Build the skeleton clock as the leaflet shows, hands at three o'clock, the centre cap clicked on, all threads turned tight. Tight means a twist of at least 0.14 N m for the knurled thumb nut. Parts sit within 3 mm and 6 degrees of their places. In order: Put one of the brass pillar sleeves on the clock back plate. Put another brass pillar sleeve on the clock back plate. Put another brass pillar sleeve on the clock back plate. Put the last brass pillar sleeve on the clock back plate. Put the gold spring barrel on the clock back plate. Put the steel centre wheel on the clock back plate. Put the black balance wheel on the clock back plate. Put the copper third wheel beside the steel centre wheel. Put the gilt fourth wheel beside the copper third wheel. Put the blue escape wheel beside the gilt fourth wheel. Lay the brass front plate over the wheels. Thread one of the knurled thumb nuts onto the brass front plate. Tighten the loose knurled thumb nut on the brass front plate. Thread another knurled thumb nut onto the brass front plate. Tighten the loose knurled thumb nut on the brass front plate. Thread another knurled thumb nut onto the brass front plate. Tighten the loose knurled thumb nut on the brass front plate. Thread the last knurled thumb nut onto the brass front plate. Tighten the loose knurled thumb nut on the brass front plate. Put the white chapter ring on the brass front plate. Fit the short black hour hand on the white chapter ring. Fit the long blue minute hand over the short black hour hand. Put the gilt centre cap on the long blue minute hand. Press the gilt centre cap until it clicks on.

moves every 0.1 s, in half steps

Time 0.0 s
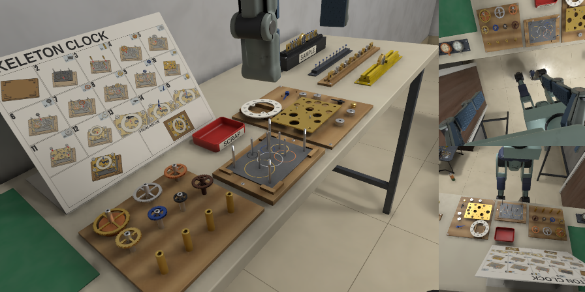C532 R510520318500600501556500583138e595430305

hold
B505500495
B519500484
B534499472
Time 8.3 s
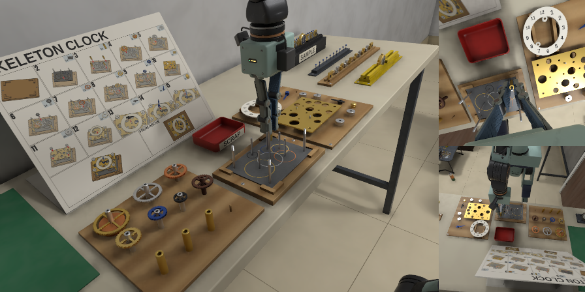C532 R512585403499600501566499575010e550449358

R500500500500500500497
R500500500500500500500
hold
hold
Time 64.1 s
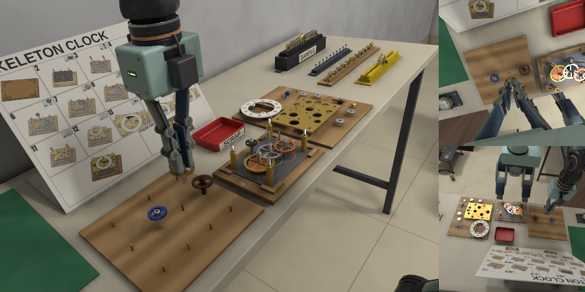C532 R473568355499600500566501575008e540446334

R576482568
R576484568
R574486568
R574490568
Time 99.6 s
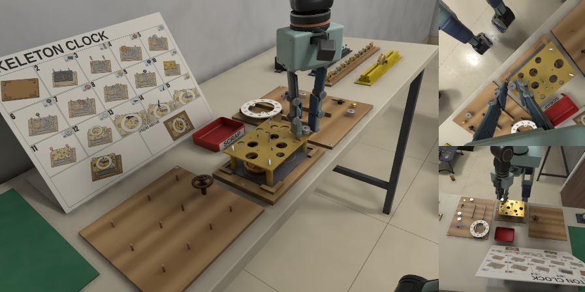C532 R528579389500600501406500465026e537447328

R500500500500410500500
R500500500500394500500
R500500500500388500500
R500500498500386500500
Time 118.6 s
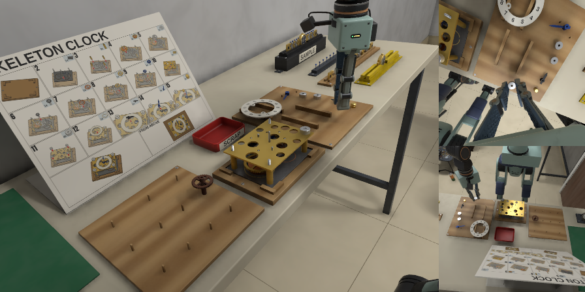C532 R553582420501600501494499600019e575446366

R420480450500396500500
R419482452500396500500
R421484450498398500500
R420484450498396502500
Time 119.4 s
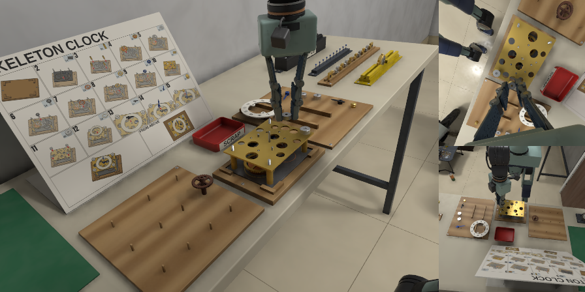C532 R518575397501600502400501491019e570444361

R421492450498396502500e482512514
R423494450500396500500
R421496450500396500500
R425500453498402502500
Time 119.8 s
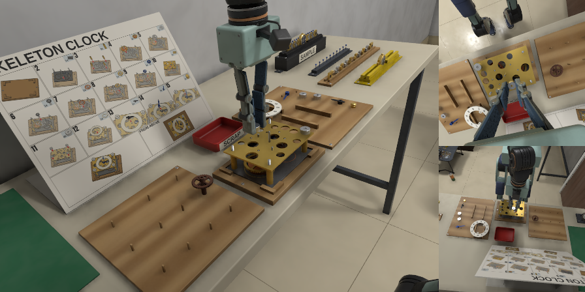C532 R501573386500600502437501422019e565447364

R442508463498424502500e485532537
R463514475500450502500e495534542
R481510488500474502500e501524528
Re503508510
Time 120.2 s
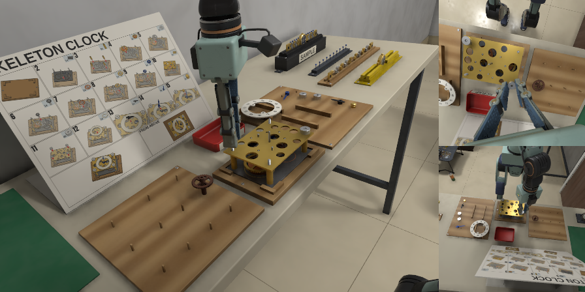C532 R491575380499600501475501403019e563454372

hold
hold
R500504502
R500504502e501510512
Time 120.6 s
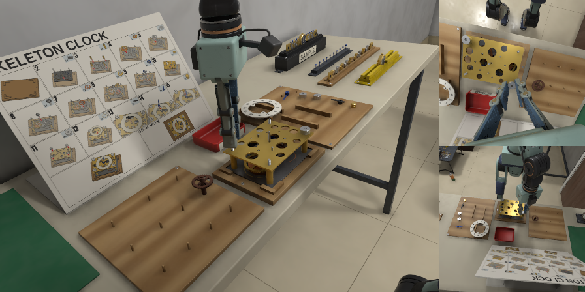C532 R491575380499600501475501403019e563454372

R500506502e504514517
R500508502e504514519
R500512500
R500512500500504500500
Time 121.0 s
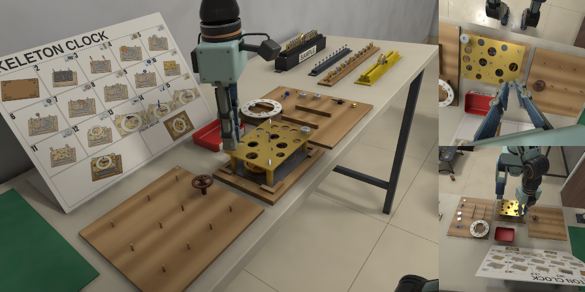C532 R491577380499600501475501403019e563456375

R500506498500530500500
R500502500500562500500
R500500500500590500500
R500500500500606500500
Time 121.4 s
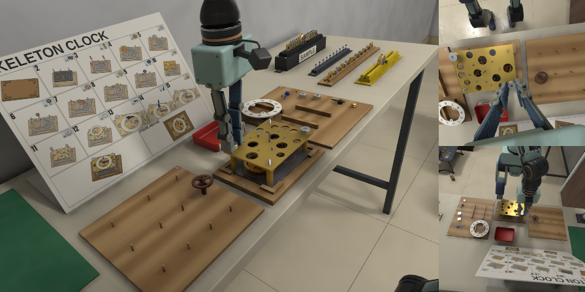C532 R491578380499600501437500422019e561454372

R500500500500612500500e473478456
R500500500500612500500
R500500500500614498500
R500500500500612498500
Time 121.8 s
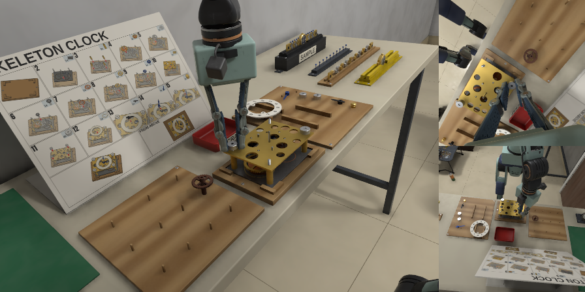C532 R491578380499600501400499497019e555450363

R500500500500614498500
R500500502500614498500
R500500502500612498500
R500500502502614498500
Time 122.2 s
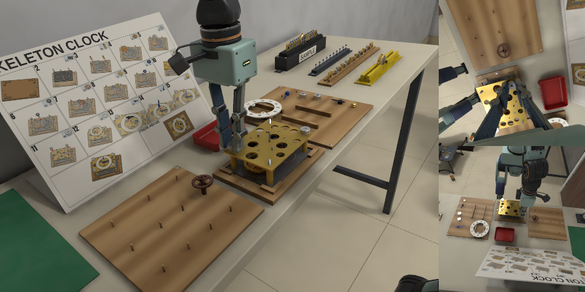C532 R491578380500600500433500574019e551448357

R500500500502614498500
R500500500502616500500
R500500500502614500500
R500500502500614500500
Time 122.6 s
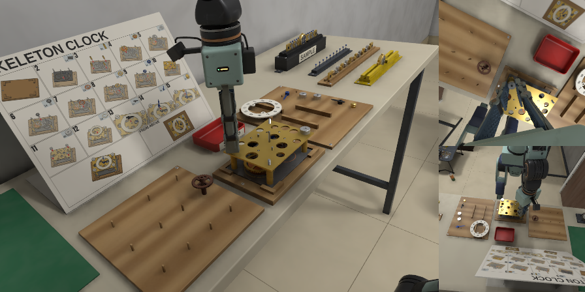C532 R491578380500600501513499599019e547447350

R500500500502614500500
R500500500502612500500
R500500500502612500500
R500500500500614500500
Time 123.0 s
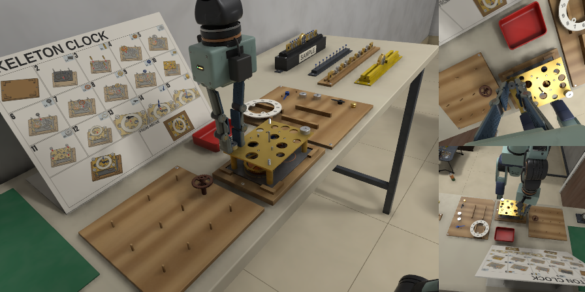C532 R491578380500600501584500555019e543447344

R500500500500616500500
R500500500502616500500
R500500500502614500500
R500500500500614500500
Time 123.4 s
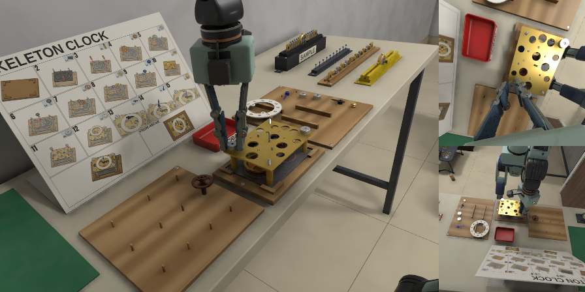C532 R491578380500600501596500470019e539447338

R500500500500612500500
R500500500502614500500
R498500500502616500500
R498500500500616500500
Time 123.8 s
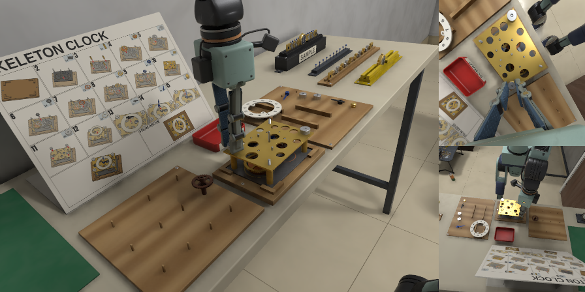C532 R491579380500600501540501408019e534449331

R498500500502614500500
R498500500502614500500
R498500500502614500500
R498500500502610500500
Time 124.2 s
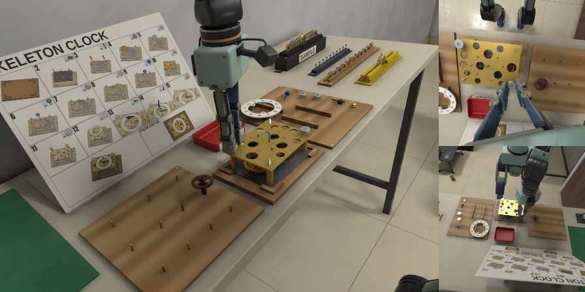C532 R491579380500600501456501410019e529452324

R500502500502598502500e467526456
R498500502502578502500e458538445
R498500502500542500500
R498500502500514498500
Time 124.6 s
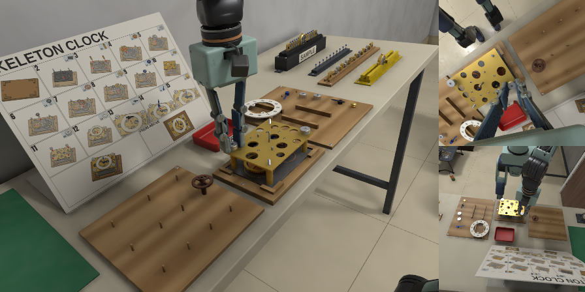C532 R491579380500600501414500449019e523457316

hold
R498500502502498500500
hold
hold
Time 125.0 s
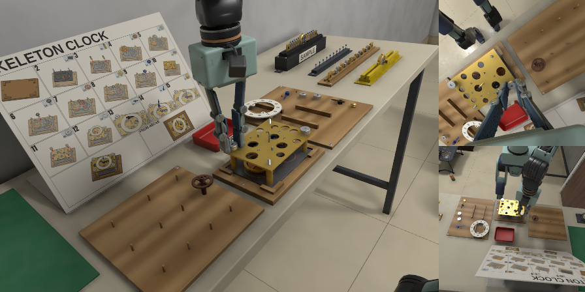C532 R491579380500600501414501450019e522458315

R498500502500498500510
R498500502500498500507
hold
R502502498500500500500
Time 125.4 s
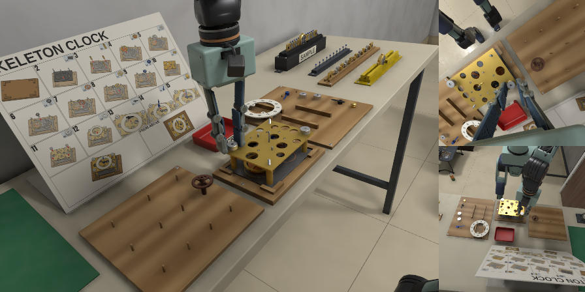C532 R491579380500600501414501450026e522458315

R502500498500494500500e497504494
R502500498500468500500e493506489
R502500498500436500500
R502500498500410500500
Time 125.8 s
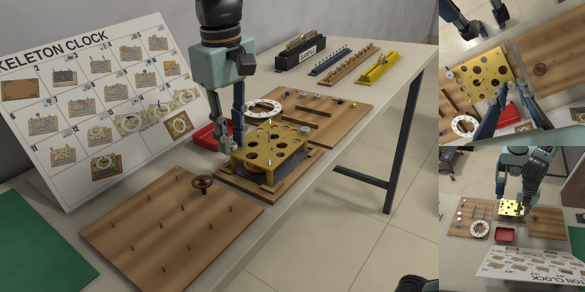C532 R491579380500600501423501436026e522457315

R502500500500394500500
R500500500500390500500
R500500500500386500500
R500500500500384500500
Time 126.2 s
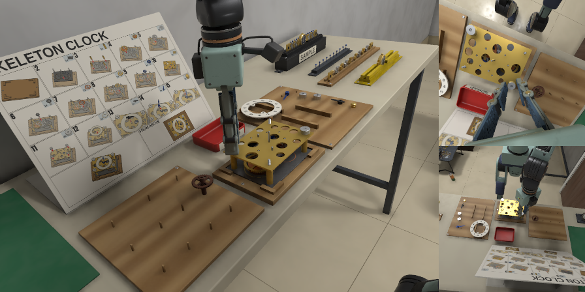C532 R492579380500600501503501400026e528452322

R500498500500386500500
R500498500500388500500
R500500502500386500500
R500500502500386498500
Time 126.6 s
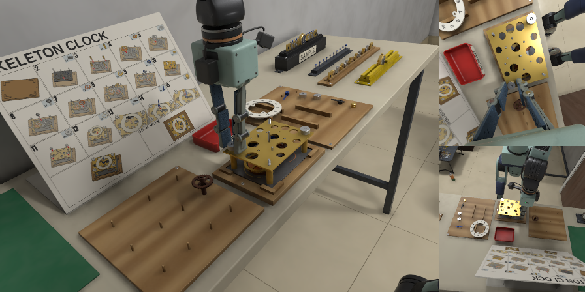C532 R492579380499600501578501438026e533449329

R498500500500386498500
R500500500498386500500
R500500500498386500500
R500500500500386500500
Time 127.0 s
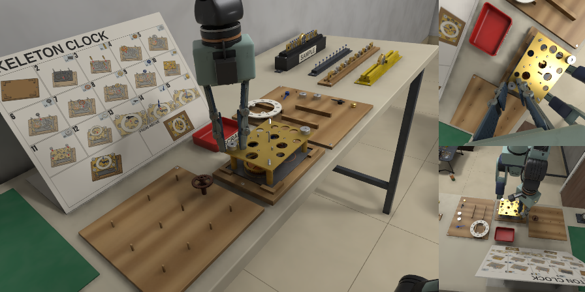C532 R491579380500600501598500519026e537448336

R500500500500386500500
R500500502498386500500
R500500502498384500500
R500500500500384500500
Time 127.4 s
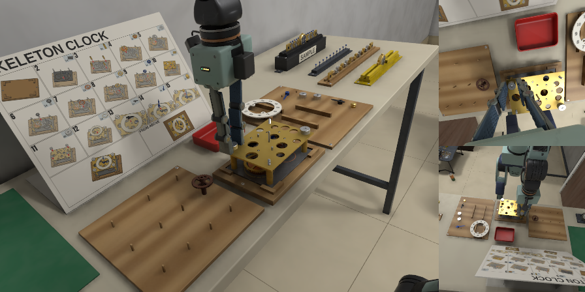C532 R491579380500600500548500588026e542447343

R500500500500386500500
R500500500500388500500
R500500500500388500500
R500500498500386500500
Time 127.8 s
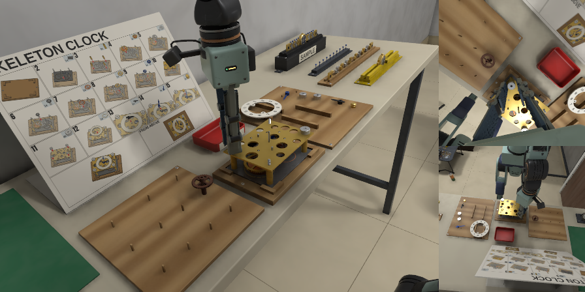C532 R491579380500600501475499597026e546447348

R500502498498386500500
R500500500498386500500
R500500502500388500500
R500500500500388500500
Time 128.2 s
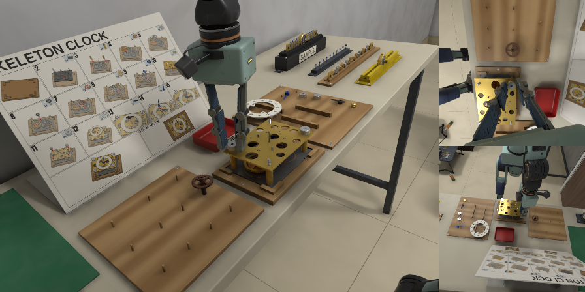C532 R491578380500600501406500533026e550448355

R500500498500386500500
R500500498500386502500
R502500498500388500500e519508525
R502500500500388500500
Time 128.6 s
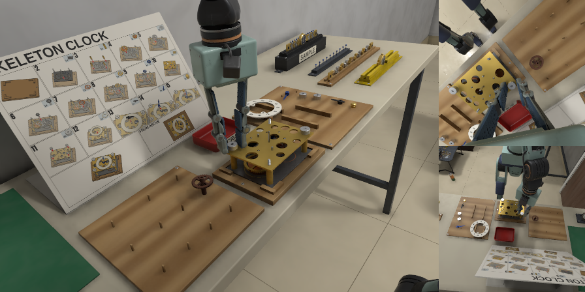C532 R491578380499600501409500459026e554450361

R500500500500390500500
R500500500500404500500
R500502500500424500500e525522545
R500500500500456500500
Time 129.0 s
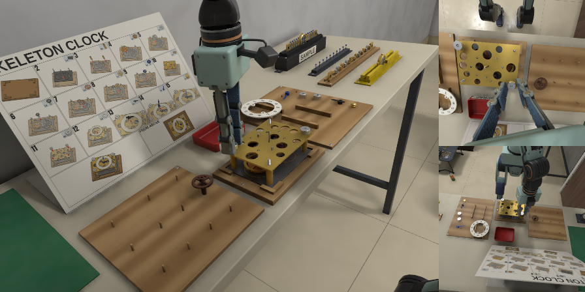C532 R491578380499600501463501407026e559453369

R500500502498484500488e515512524
hold
R500500500500502500500
R500500498
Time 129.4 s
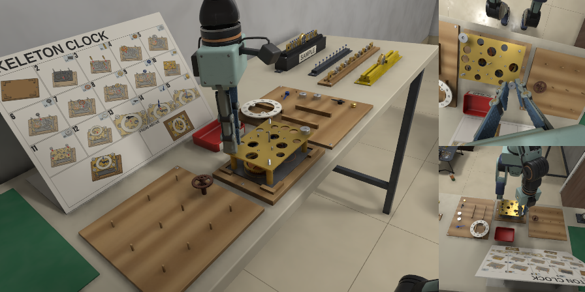C532 R491578380499600501476501403019e561454372

hold
R500500498500500500493
R500500498500506500504
R500500498500532500500
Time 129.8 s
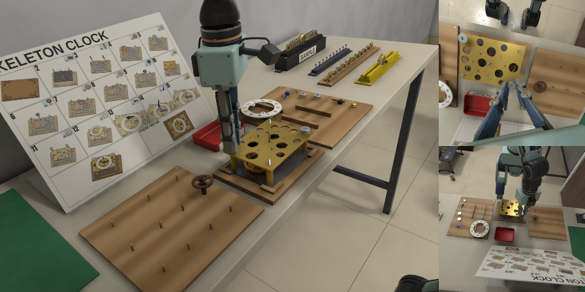C532 R491578380499600501474501404019e560454371

R500500500500562500500
R500502500500588500500
R500502500500606500500
R500502500500612500500
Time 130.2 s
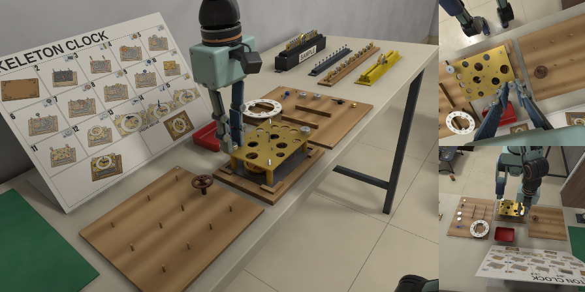C532 R491578380499600501422500437019e557451366

R500502500500614500500
R500502500500614500500
R500502500500614500500
R498502500500614498500
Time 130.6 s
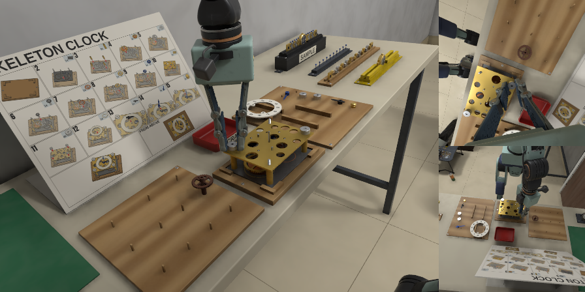C532 R491578380499600501402499518019e553449359

R498502500500614498500
R500502500500614500500
R500502500500614500500
R500502500500614500500
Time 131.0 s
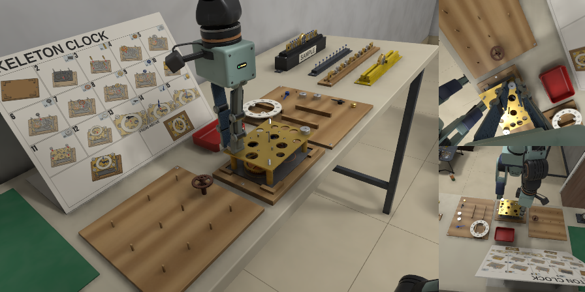C532 R491579380500600500450500587019e548448353

R500502500500614498500
R500502500500616498500
R500502500500614500500
R500502500502614500500
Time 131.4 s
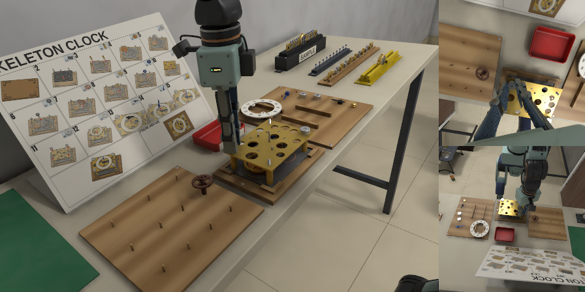C532 R491579380500600500534500594019e544447347

R500502500502614498500
R500502500500614500500
R500502500500614500500
R500502500500612500500
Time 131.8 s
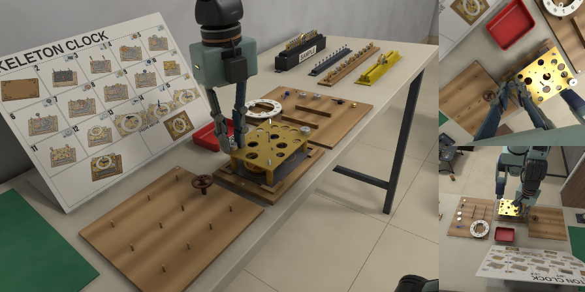C532 R491579380500600500594500535019e540447341

R500502500500614500500
R500502500500614500500
R500502498500614500500
R500502498500614498500
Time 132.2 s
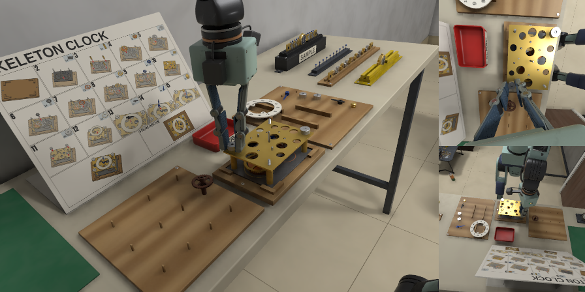C532 R491579380499600500587501451019e536448335

R500502498500614498500
R500502498502612500500
R500502498500614500500
R500500500500616500500
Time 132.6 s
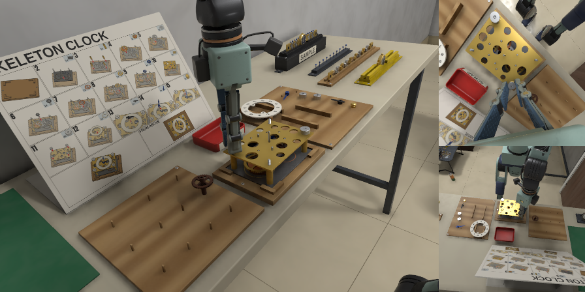C532 R491579380499600500518501402019e532450328

R500500500500612498500
R500500500500614498500
R500500500500610500500
R500500500500596500500e474520465
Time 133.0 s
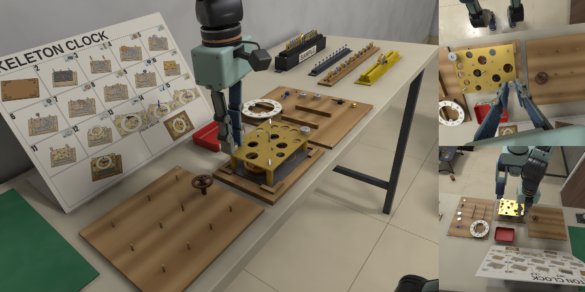C532 R491579380500600500438500422019e527454321

R500500500500576500500e467532456
R500500500502544500500
hold
hold
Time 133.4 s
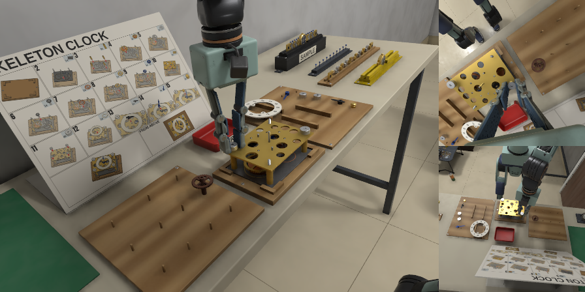C532 R492579380499600501414500449019e523458315

R498500500500498498510
R498500500500500498507
R500500500500500500500
hold
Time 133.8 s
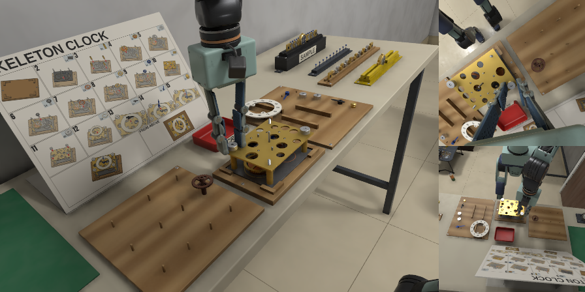C532 R491579380500600501414501449026e522458315

R502500500500494500500e494504497
R500500500500468500500e491508491
R498500498500438500500
R502500500500412498500
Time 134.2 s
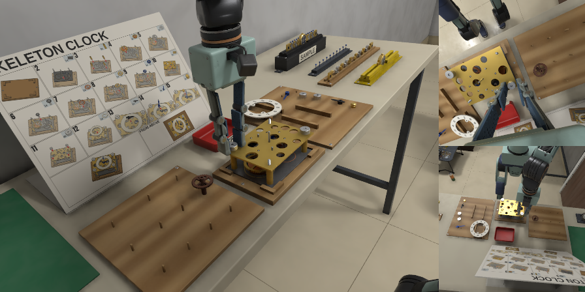C532 R491579380500600501424501435026e522458314

R502500502500396500500
R500500500500388500500
R500500500500388500500
R500500500500384500500
